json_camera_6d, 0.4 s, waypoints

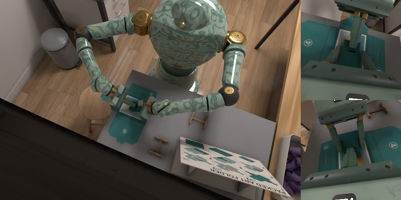R -96 26 1088, 74 49 47, -38 87 -32, 0. L -72 40 1091, -65 0 76, 38 -87 33, 63. Base. Camera 1075, 1 -34 -94
{"right": {"position": [-0.096, 0.026, 1.088], "rotation": [0.561, -0.058, -0.826, -0.379, 0.869, -0.319], "gripper": 0.000}, "left": {"position": [-0.072, 0.040, 1.091], "rotation": [-0.658, -0.501, -0.562, 0.381, -0.865, 0.326], "gripper": 0.063}, "base": [0.000, 0.000, 0.000]}

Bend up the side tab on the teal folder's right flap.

{"right": {"position": [-0.096, 0.026, 1.088], "rotation": [0.561, -0.058, -0.826, -0.379, 0.869, -0.319], "gripper": 0.000}, "left": {"position": [-0.055, 0.050, 1.100], "rotation": [-0.659, -0.501, -0.561, 0.381, -0.866, 0.325], "gripper": 0.063}, "base": [0.000, 0.000, 0.000]}
